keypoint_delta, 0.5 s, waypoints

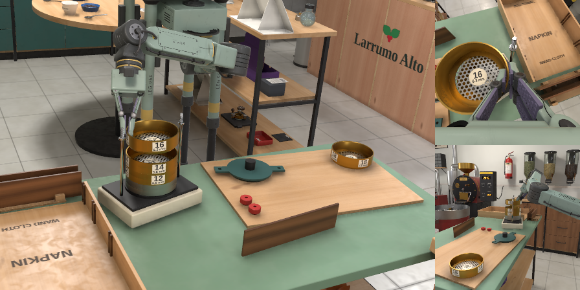R -174 601 1329, 7 79 -61, -99 -1 -12, 4. Base. Camera 805, 3 42 90, 100 -8 0

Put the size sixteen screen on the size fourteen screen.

R503527498512500501476498497
